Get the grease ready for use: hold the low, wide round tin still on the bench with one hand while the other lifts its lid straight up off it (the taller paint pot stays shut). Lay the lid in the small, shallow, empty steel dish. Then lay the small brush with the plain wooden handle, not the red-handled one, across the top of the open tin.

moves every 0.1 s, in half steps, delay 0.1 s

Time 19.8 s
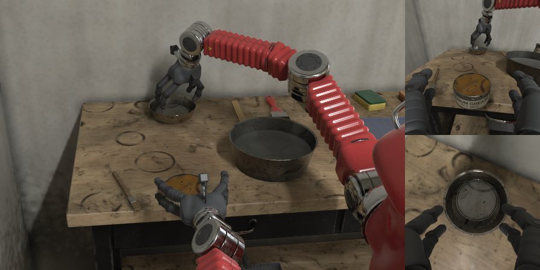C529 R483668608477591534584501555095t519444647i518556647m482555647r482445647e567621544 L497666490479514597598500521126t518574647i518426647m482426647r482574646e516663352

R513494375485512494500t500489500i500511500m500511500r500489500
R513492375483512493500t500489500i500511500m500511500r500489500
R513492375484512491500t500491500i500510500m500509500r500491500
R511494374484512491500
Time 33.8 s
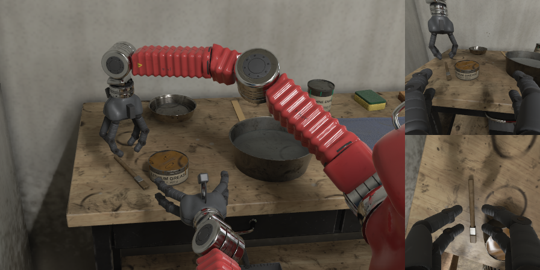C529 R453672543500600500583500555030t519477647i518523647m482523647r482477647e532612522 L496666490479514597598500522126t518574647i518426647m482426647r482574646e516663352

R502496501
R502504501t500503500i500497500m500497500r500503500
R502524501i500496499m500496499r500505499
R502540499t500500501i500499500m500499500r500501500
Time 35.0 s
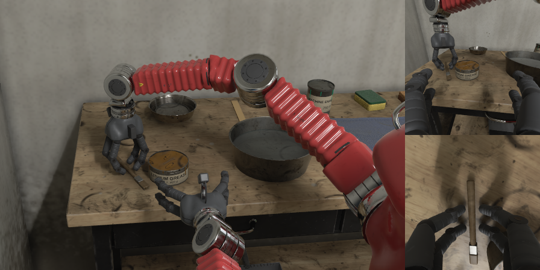C529 R453686542500600500583500555021t519481646i518518646m482518646r482481646e532616524 L497666490479514597598500521126t518574647i518426647m482426647r482574646e516663352

Rt500499500
hold
Rt500502500i500498500m500498500r500502500
Rt500504500i500496500m500496500r500504500
hold
Rt500504500i500496500m500496500r500504500
Rt500504500i500496500m500496500r500504500
Rt500504500m500496500r500504500
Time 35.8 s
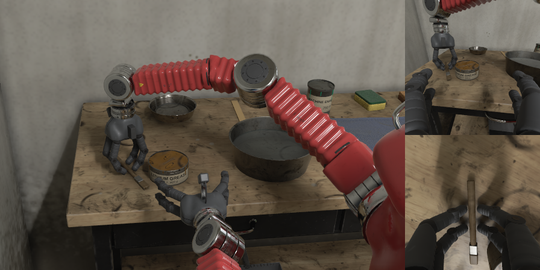C529 R453686542500600500583500556013t519486646i518514646m482514646r482485646e532616524 L497666490479514597598500522126t518574647i518426647m482426647r482574646e516663352

Rt500504500i500496500m500496500r500504500
Rt500505500i500496500m500496500r500504500
Rt500501500i500501500m500499500r500500501
Rt500505498i500493497m500492497r500507497
Rt500511494i500484492m500484492r500516492
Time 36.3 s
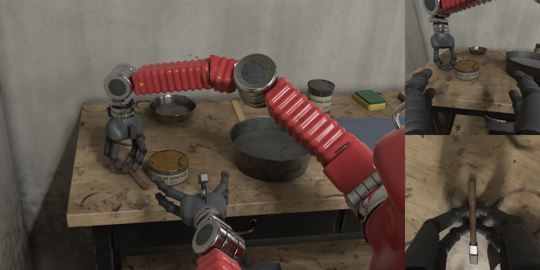C529 R453686542500600500583500556008t519488647i518513647m482512647r482488647e532616524 L497666490479514597598500521126t518574647i518426647m482426647r482574646e516663352

Rt500516492i500477489m500477488r500522488
Rr500521489
Rt500514493i500479490
Rm500479490
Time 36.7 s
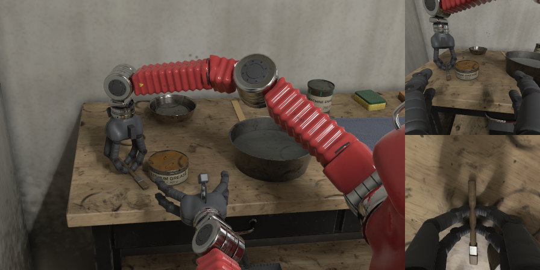C529 R453686542500600500583500556005t519490646i518510646m482510646r482490646e532616524 L497666490479514597598500521126t518574647i518426647m482426647r482574646e516663352

hold
hold
R502484501
R502466501
R502444501
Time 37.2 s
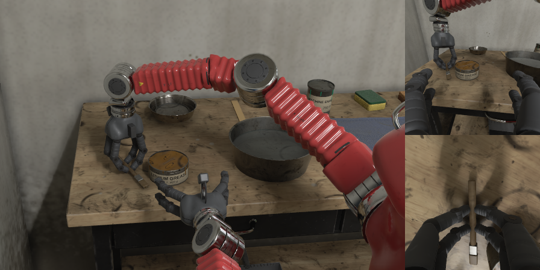C529 R453683542500600500583500555005t519490646i518510646m482510646r482490646e532615524 L496666490479514597598500521126t518574647i518426647m482426647r482574646e516663352

R506432500
R521426500
R542436497
R567458498
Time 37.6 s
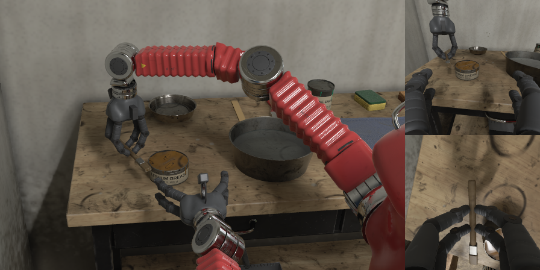C529 R457669542500600500583500555005t519490646i518510646m482510646r482490646e538609524 L496666490479514597598500521126t518574647i518426647m482426647r482574646e516663352

R579486500e585492553
R577500499
R567502498 L502498501
R553500496
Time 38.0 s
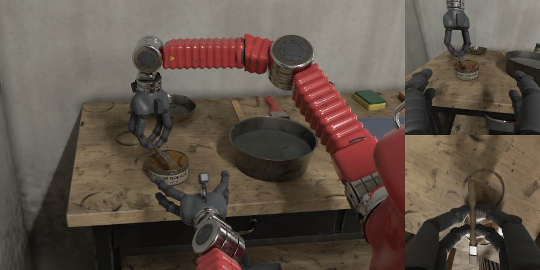C529 R471668542499600500583500555005t519490646i518510646m482510646r482490646e551608533 L497666490479514597598500521126t518574647i518426647m482426647r482574646e516663352

R538500496
R521500498
hold
hold
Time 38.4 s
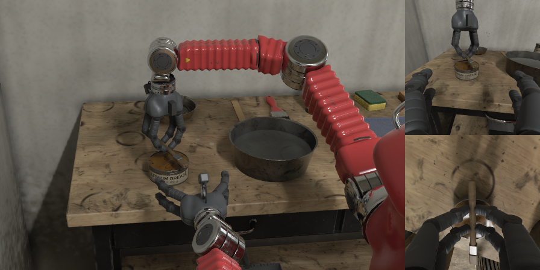C529 R478668542500600500583500555005t519490646i518510646m482510646r482490646e560610538 L497666490479514597598500521126t518574647i518426647m482426647r482574646e516663352

hold
R503508497
R505520495
R505526495
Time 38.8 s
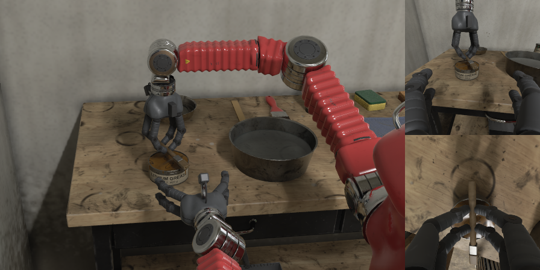C529 R478671541500600500583500555005t519490646i518510646m482510646r482490646e560611538 L497666490479514597598500521126t518574647i518426647m482426647r482574646e516663352

R504522495
R503516497
R502512501
R502506501
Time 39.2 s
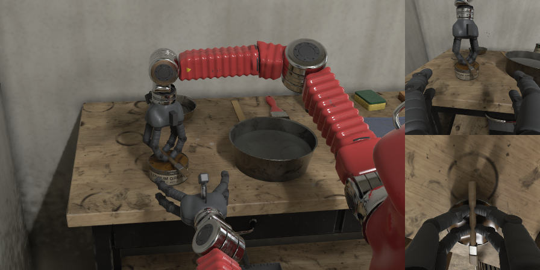C529 R478675540500600500583500555005t519490646i518510646m482510646r482490646e561613539 L497666490479514597598500521126t518574647i518426647m482426647r482574646e516663352

hold
hold
hold
Rt500507497i500489496m500489496r500511496
Rt500500501i500499500m500499500r500501500
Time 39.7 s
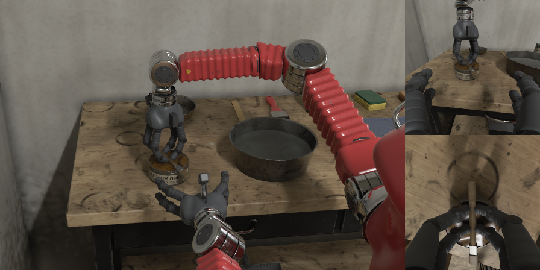C529 R479676540500600500583500555005t519490646i518511646m482510646r482490646e561613539 L497666490479514597598500521126t518574647i518426647m482426647r482574646e516663352

Rt500499500i500501500m500501500r500499500
hold
Rt500499499i500500499m500500499r500500499
Ri500501499m500501499r500499499
Rt500495500i500505500m500505500r500495500
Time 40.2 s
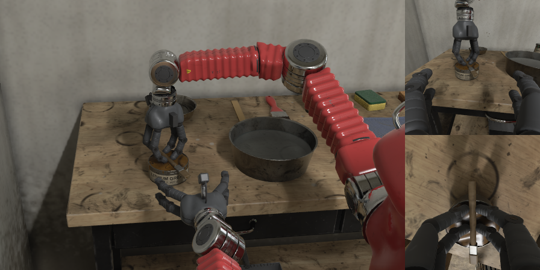C529 R479676540500600500583500555009t519487646i518513646m482513646r482487646e561613539 L497666490479514597598500521126t518574647i518426647m482426647r482574646e516663352

Rt500492500i500508500m500508500r500491500
Ri500507501m500507501r500493501
hold
hold
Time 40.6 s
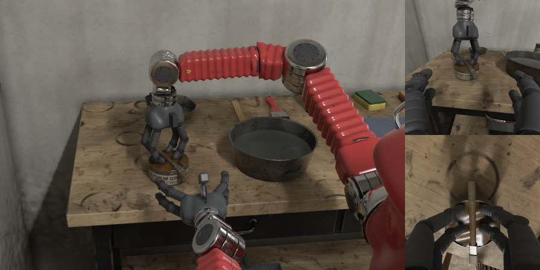C529 R479676540500600500583500555025t519479646i518520646m482519646r482480646e561613539 L497666490479514597598500521126t518574647i518426647m482426647r482574646e516663352

hold
R502488501m500502500
R502466501
R502442499m500501500
R507424496
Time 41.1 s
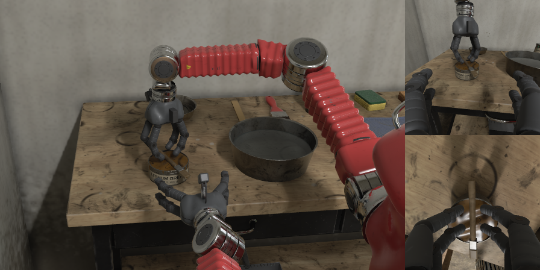C529 R479669540500600500583500555025t519479646i518520646m482521646r482480646e561610538 L497666490479514597598500521126t518574647i518426647m482426647r482574646e516663352

R516418488
R528420481
R536428477
R536442477
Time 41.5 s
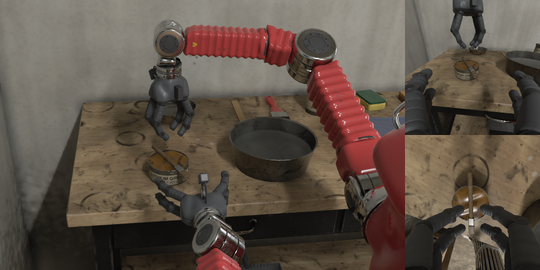C529 R484653537500600500583500555025t519479646i518520646m482521646r482480646e565604536 L497666490479514597598500521126t518574647i518426647m482426647r482574646e516663352

R531456480
R523466484
R515478492
hold
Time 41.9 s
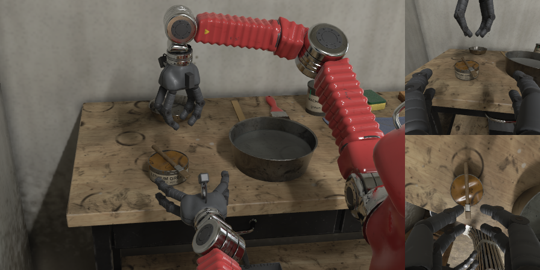C529 R489646533500600500583500555025t519479646i518520646m482521646r482480646e569602536 L497666490479514597598500521126t518574647i518426647m482426647r482574646e516663352

R502498499
hold
hold
hold
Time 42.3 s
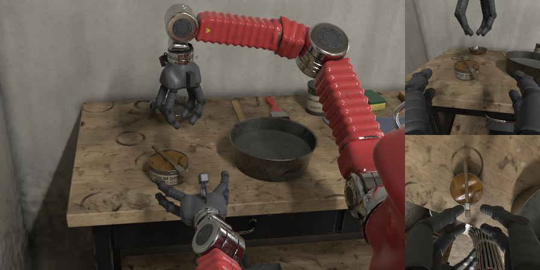C529 R489646533500600500583500555025t519479646i518520646m482521646r482480646e569602536 L497666490479514597598500521126t518574647i518426647m482426647r482574646e516663352

hold
hold
hold
hold
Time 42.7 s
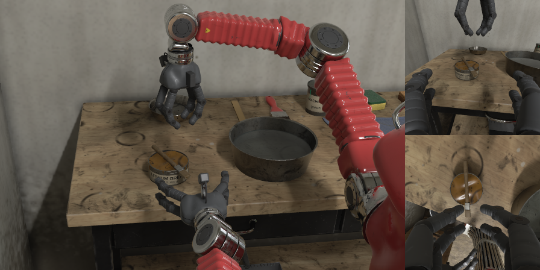C529 R489646533500600500583500555025t519479646i518520646m482521646r482480646e569602536 L497666490479514597598500521126t518574647i518426647m482426647r482574646e516663352

hold
hold
hold
hold
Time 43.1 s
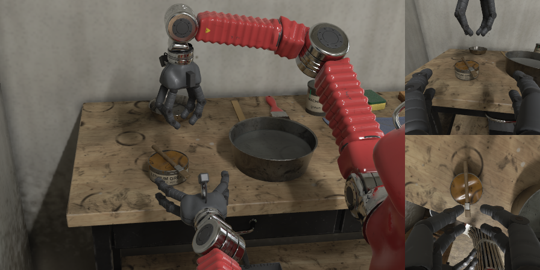C529 R489646533500600500583500555025t519479646i518520646m482521646r482480646e569602536 L497666490479514597598500521126t518574647i518426647m482426647r482574646e516663352

done
